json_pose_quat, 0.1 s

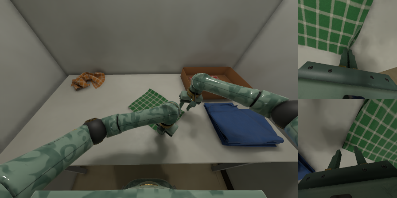R 520 -222 47, -1 11 -99, 11 99 11, 40. L 378 -77 23, 6 1 -100, -66 -75 -5, 2. Base. Head 0 49. Camera 152 0 553, 66 0 -75, 0 -100 0
{"right": {"position": [0.520, -0.222, 0.047], "rotation": [0.010, -0.052, -0.997, -0.057], "gripper": 0.040}, "left": {"position": [0.378, -0.077, 0.023], "rotation": [0.016, -0.934, 0.355, -0.025], "gripper": 0.002}, "base": [0.000, 0.000, 0.000], "head": [-0.001, 0.850]}

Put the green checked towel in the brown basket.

{"right": {"position": [0.520, -0.227, 0.036], "rotation": [0.007, -0.052, -0.997, -0.061]}, "left": {"gripper": 0.000}}
